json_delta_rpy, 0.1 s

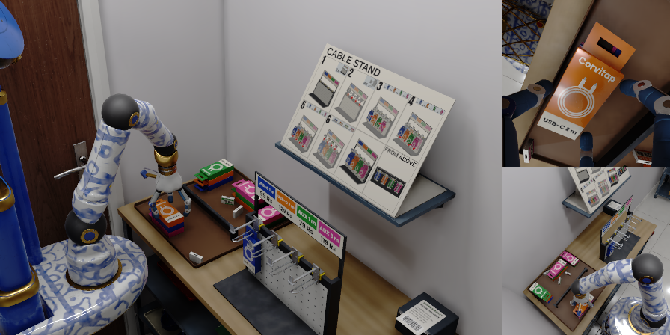R 393 122 73, 0 0 -100, 100 0 0, 92, tips 0 -54 147, 47 27 147, -46 27 147. Base. Camera -404 -1342 1290, 51 67 -54, 79 -61 0

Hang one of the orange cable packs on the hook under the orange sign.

{"arm": {"position": {"x": 0.3, "y": 0.1, "z": -1.3}, "grip": 0.63}}
